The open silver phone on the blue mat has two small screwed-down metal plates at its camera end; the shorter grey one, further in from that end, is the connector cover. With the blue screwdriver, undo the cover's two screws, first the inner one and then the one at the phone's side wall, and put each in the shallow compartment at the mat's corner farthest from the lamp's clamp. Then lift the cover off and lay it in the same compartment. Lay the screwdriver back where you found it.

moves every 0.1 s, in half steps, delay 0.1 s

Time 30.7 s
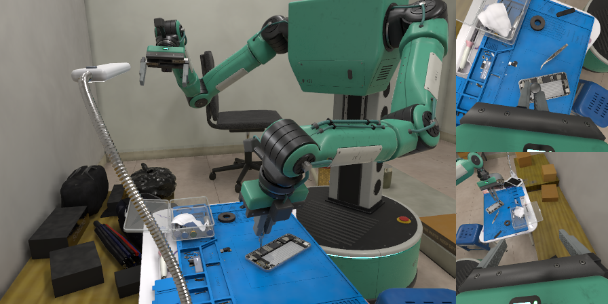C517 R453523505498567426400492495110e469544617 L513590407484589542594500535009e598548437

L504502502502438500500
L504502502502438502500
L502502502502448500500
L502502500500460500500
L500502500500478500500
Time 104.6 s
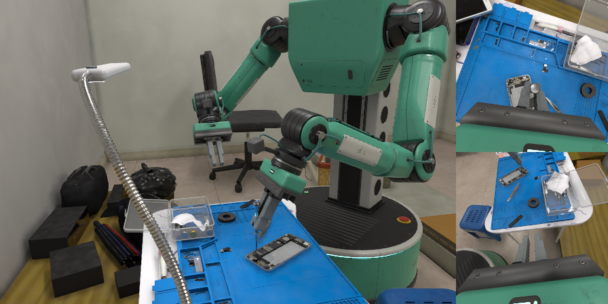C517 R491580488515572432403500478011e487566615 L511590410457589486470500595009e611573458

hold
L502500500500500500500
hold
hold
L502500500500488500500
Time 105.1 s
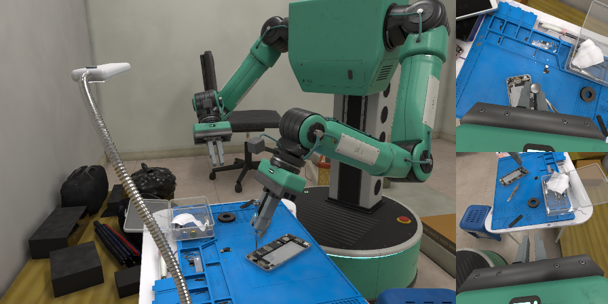C517 R491580488515572432403500478011e487566615 L511590410458589484465500594009e610573460

L502502498500476500500
L500502500500460500500
L500502500500448500500
L500502502502438500500
L502502502502434500500
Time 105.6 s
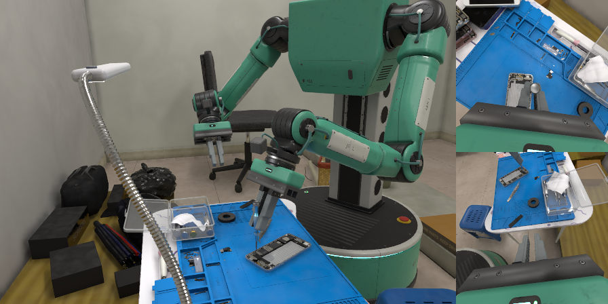C517 R491580488515572432403500478011e487566615 L511590410464589472438500579009e607575464

L502502502500436500500
L502502502500440500500
L502502500502452502500
L502502500502464502500
L502502500500480500500
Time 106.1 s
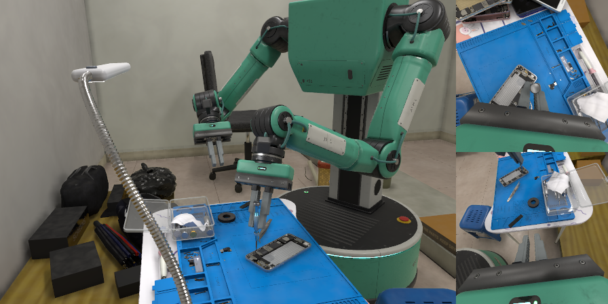C517 R491580488515572432403500478011e487566615 L511590410482589458408500539009e597574473

hold
hold
L502502500502488500500
L502502500502472500500
L502502500502454500500
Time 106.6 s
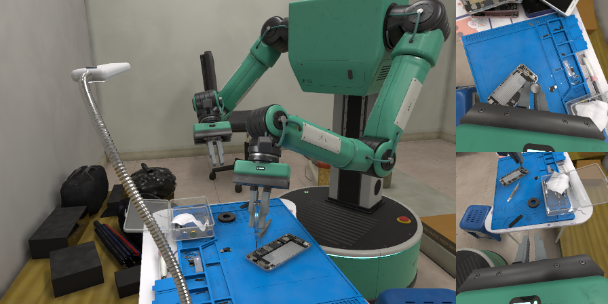C517 R491580488515572432403500478011e487566615 L511590410487589456404500528009e595574475

L502502500502440500500
L500502502502428502500
L500502502500422502500
L502502502500418500500
L502502502502418500500
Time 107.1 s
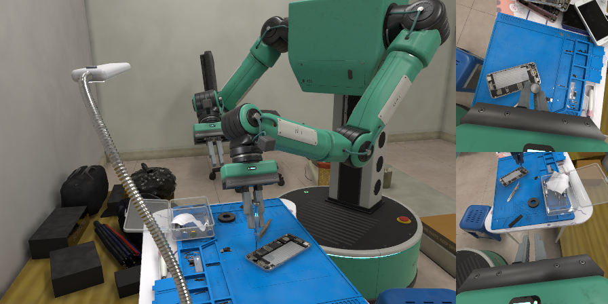C517 R491580488515572432403500478011e487566615 L511590410513589456405499470009e582567479

L502502502502424502500
L502502502502432502500
L502502502500444502500
L502500502500460502500
L502494500500478502500
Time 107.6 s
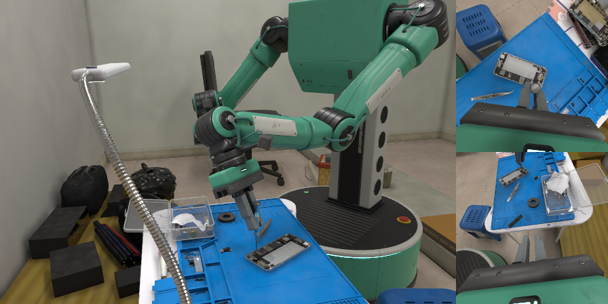C517 R491580488515572432403500478011e487566615 L511590410535589471438499422009e568554477

L502488500502496500500
L502484500500524500500
L502488500500552500500
L502496498500584500500e557562508
L502498498498604500500
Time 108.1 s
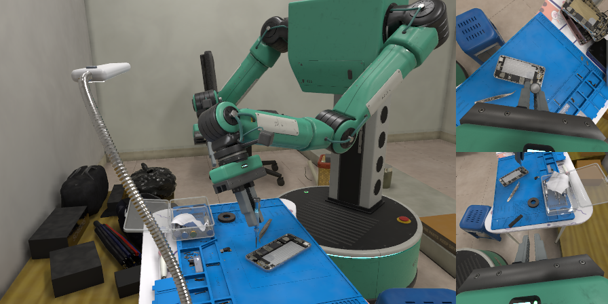C517 R491580488515572432403500478011e487566615 L511588410529589466424500435009e569556478

L502500500498616500500
L502498500498618498500
L502498500498618498500e591544466
L502500500498616498500
L500500500500616500500
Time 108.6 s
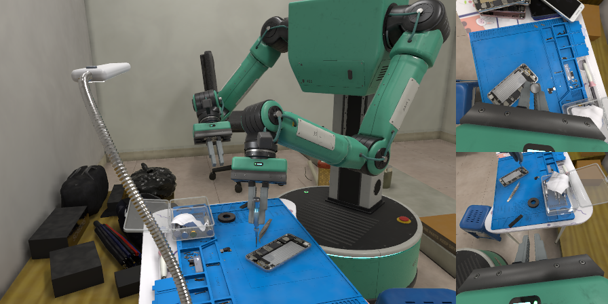C517 R491580488515572432403500478011e487566615 L511588410486589457405500532009e591573476

L500500500500618500500
L502500500500618500500
L502500498500618500500
L502498498500618498500
L502496498500618500500
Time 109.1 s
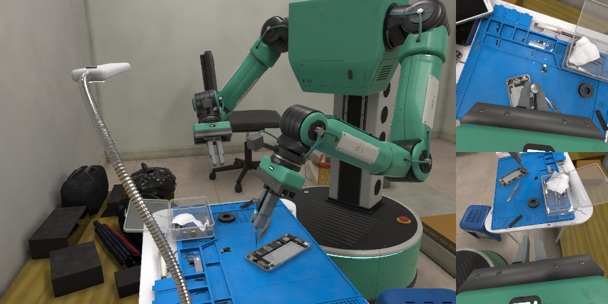C517 R491580488515572432403500478011e487566615 L511589410457589487471500596009e610573460

L502498498500618500500
L502498498500616500500
L502498498498616498500e446424443
L502498500498614500500
L502498502498598500500
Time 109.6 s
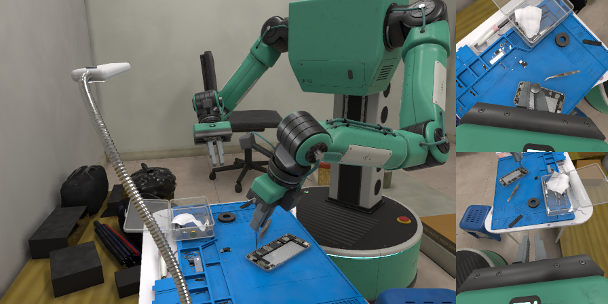C517 R491580488515572432403500478011e487565615 L511589410471589534576500565009e607557441

L502496500498574500500
L502496500498540500500
L502498500500514500500
hold
hold
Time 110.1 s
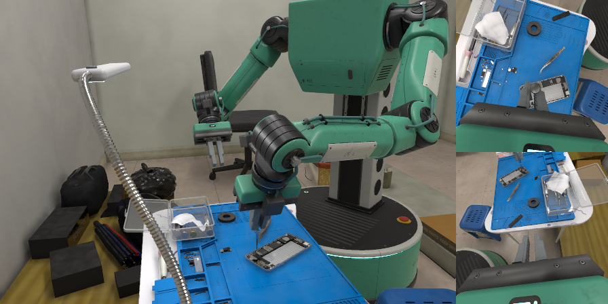C517 R491580488515572432403500478011e487565615 L512589410488589544597500526009e596546436

L500500502
L500504502
hold
L502504500
L502504500
L502502502500498500500
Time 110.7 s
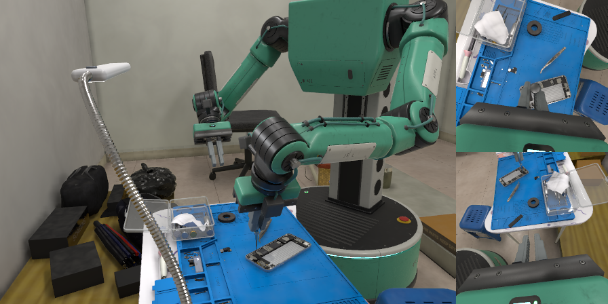C517 R491580488515572432403500478011e487565615 L511590410488589544596500526009e596546436

L502502502500488500500
L502502500500472500500
L502502500500456500500
L502502500500442500500
L502502502500430500500
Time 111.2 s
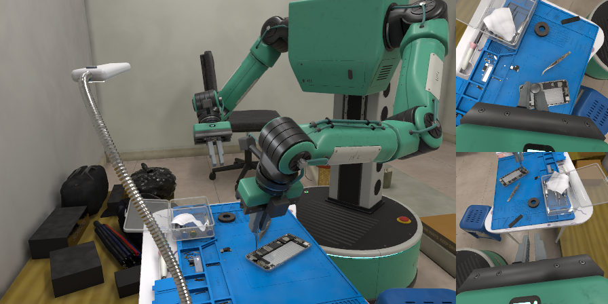C517 R491580488515572432403500478011e487565615 L511590410480589541590500543009e600550437

L502502502500422500500
L500502502502420500500
L502502500502420500500
L502502500502420500500
L502502500500420500500e513544549
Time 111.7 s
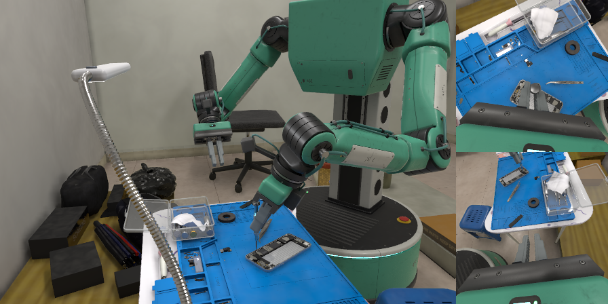C517 R491580488515572432403500478011e487565615 L511590410460589520545500589009e611563445

L500502502500422502500
L500502502502422502500
L502502500502426500500
L502502500502432500500
L500502500500446500500
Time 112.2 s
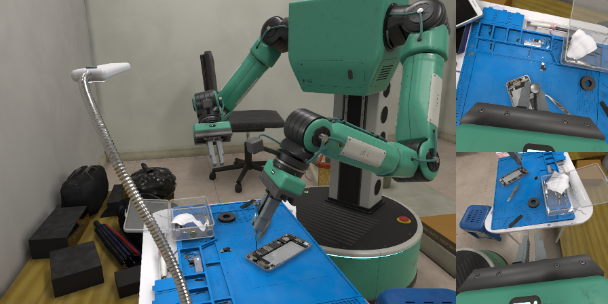C517 R491580488515572432403500478011e487566615 L511590410456589490478500598009e612572457

L500502500500460500500
L502502500500478500500
hold
hold
L502502502502486500500
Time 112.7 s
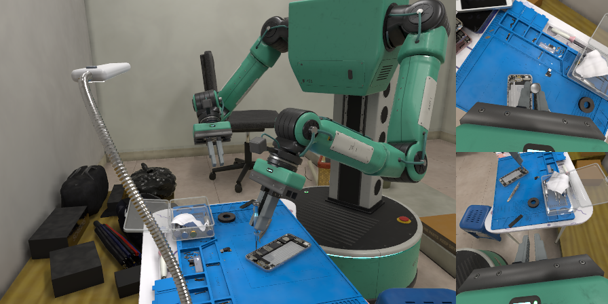C517 R491580488515572432403500478011e487566615 L511590410460589477450500587009e609574463

L504502502502468500500
L502502502502450500500
L502502500502436500500
L502504500502424500500
L502504500500416500500
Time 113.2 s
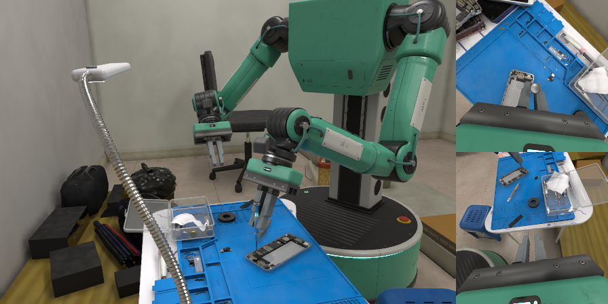C517 R491580488515572432403500478011e487566615 L511590410469589466425499567009e604575468

L502504502502412500500
L502504502502412500500
L502504502502412500500
L502504502502412500500
L502504502502414502500
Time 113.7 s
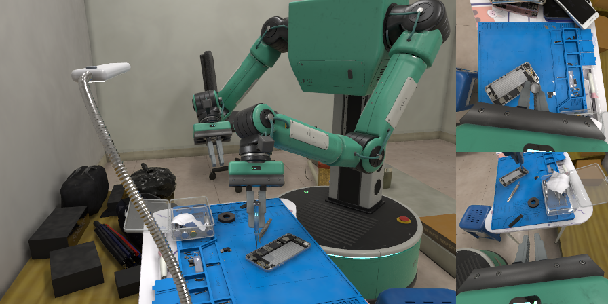C517 R491580488515572432403500478011e487566615 L511590410501589454400500497009e586570478

L502504500502414502500
L504504500502418500500
L504504502502426500500
L502504502500442502500
L502502502500458502500
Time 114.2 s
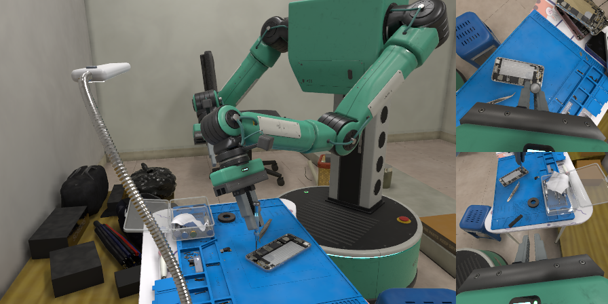C517 R490580488515572432403500478011e487566615 L511590409531589467428500431009e570557478

L502494502502476502500
L504488500502494502500
L502486498500522500500
L502488500498552500500
L502494500498584500500e557562510
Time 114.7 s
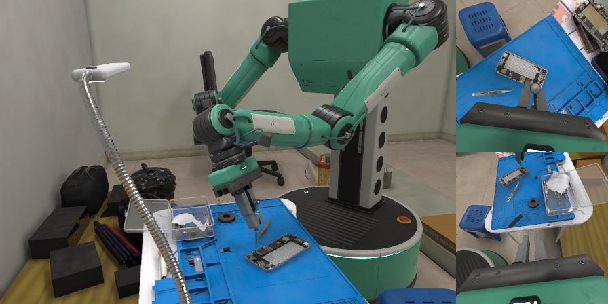C517 R491580488515572432403500478011e487566615 L511588409535589472437500422009e567553477

L504498500498604500500
L502500500498614498500
L500500500498616498500
L500498498498618498500e591546466
L502500500500618498500
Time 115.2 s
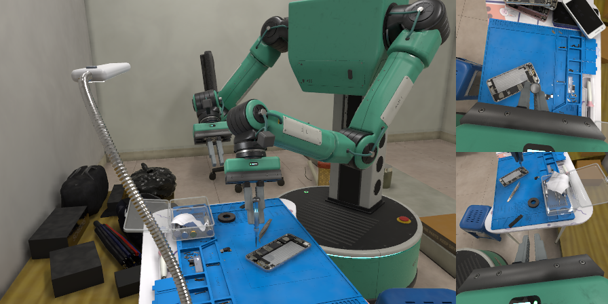C517 R491580488515572432403500478011e487565615 L511588410499589455400500501009e586570478

L502500500500618498500
L502500500500618500500
L502498500500618500500
L502498498500618500500
L502498498500618500500
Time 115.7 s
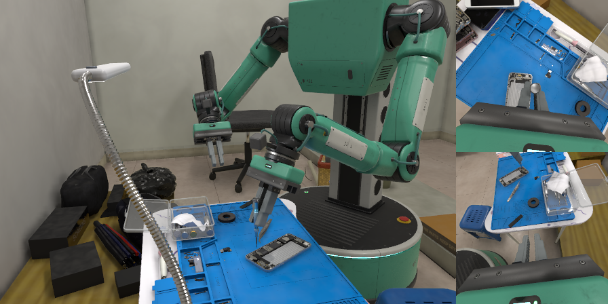C517 R491580488515572432403500478011e487566615 L511588410461589478451501587009e607574464

L502498498500618500500
L502498498500616500500
L502498498500616498500
L502498498498618498500e446424441
L502498500498614500500
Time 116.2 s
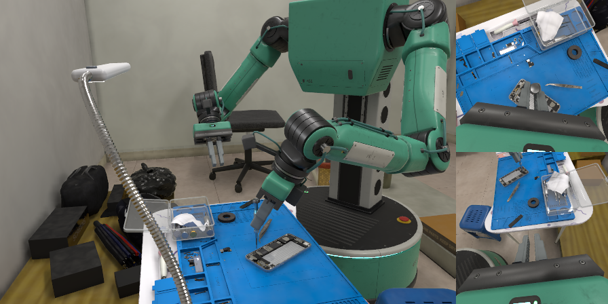C517 R491580488515572432403500478011e487566615 L511589410462589523552500586009e609561443

L502498500500596500500
L502496500498574500500
L500496500498542500500
hold
hold
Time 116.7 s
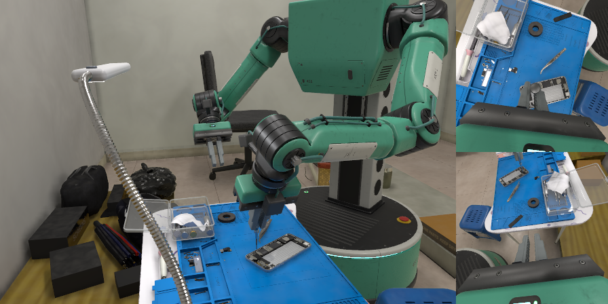C517 R491580488515572432403500478011e487566615 L511589410488589543596500527009e596546436

L502498502
hold
L502502502
L502504502
L502506502
L502504500
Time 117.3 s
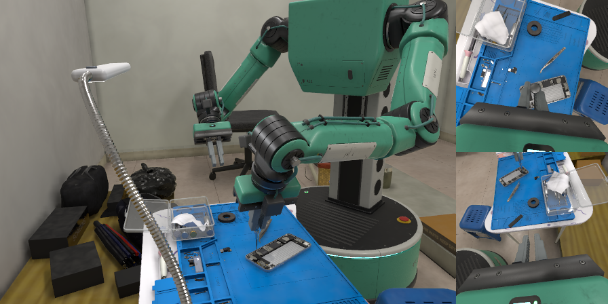C517 R491580488515572432403500478011e487566615 L511589410488589543596500526009e596546436

L502504500
L502504502500498500500
L500504502500486500500
L500504500500472500500
L502504500500454500500
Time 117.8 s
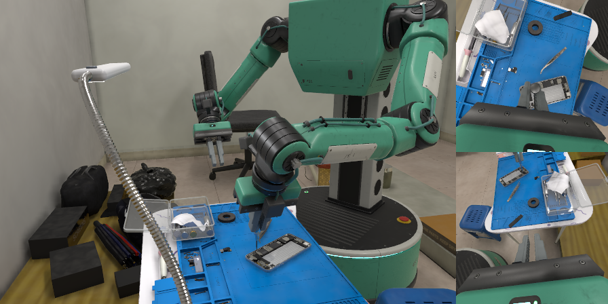C517 R491580488515572432403500478011e487566615 L511590410486589543595500530009e597547436

L502504500500438500500
L502504502500428500500
L502504502502422500500
L502504502502418500500
L502504502502416500500
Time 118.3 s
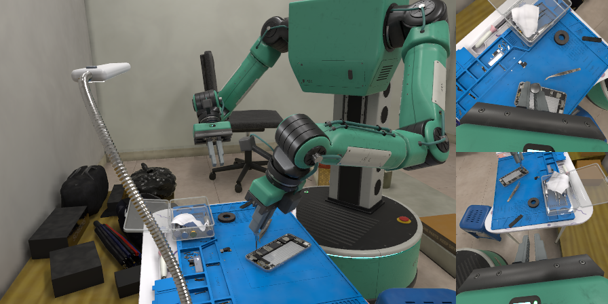C517 R491580488515572432403500478011e487566615 L511590410466589529566501575009e607558441

L502506502502416500500e519548550
L500506502502416502500
L500506502502418500500
L502506500502418500500
L502506500502418500500
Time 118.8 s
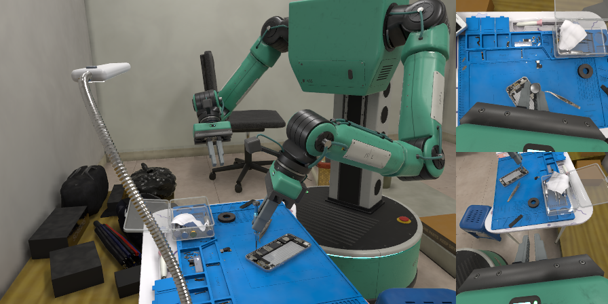C517 R491580488515572432403500478011e487565615 L511590410454589502506500600009e612570453

L502506500502416500500
L502506502502416500500
L502506502502416500500
L502506502502418500500
L502506502502418500500
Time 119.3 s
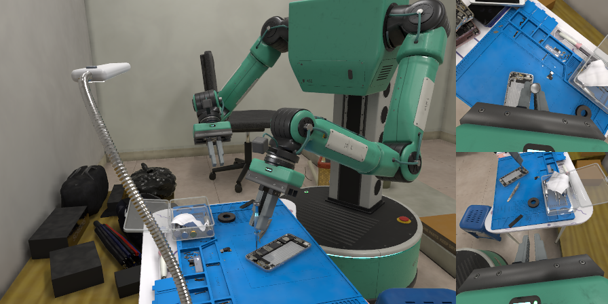C517 R491580488515572432403500478011e487566615 L511590410466589469432500573009e605575467

L502506502502422500500
L502506502502428500500
L502506500502444500500
L502506500502460500500
L502506502502478500500
